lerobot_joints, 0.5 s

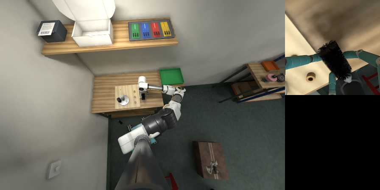R joints 31 52 -52 123 67 -98 -128, 381 -218 878, -20 8 -98, -97 -14 18, 45, tips 0 -27 198, 28 15 199, -25 14 199. Torso joints 483. Base. Camera 25 -35 1982, 32 -16 -93, -46 -89 0
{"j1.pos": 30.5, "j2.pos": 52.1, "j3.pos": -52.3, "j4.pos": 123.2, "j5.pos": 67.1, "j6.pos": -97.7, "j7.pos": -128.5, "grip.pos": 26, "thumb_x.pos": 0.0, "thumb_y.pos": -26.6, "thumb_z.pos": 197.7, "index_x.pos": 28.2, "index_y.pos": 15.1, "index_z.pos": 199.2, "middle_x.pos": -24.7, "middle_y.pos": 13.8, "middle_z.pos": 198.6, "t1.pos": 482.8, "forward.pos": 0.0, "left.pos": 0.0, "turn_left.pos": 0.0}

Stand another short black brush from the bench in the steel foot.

{"j1.pos": 28.9, "j2.pos": 53.0, "j3.pos": -49.8, "j4.pos": 123.6, "j5.pos": 68.6, "j6.pos": -96.1, "j7.pos": -120.7, "grip.pos": 17, "thumb_x.pos": 0.0, "thumb_y.pos": -23.6, "thumb_z.pos": 197.7, "index_x.pos": 10.8, "index_y.pos": 7.0, "index_z.pos": 195.0, "middle_x.pos": -11.1, "middle_y.pos": 13.1, "middle_z.pos": 195.6, "t1.pos": 482.8, "forward.pos": 0.0, "left.pos": 0.1, "turn_left.pos": 0.0}
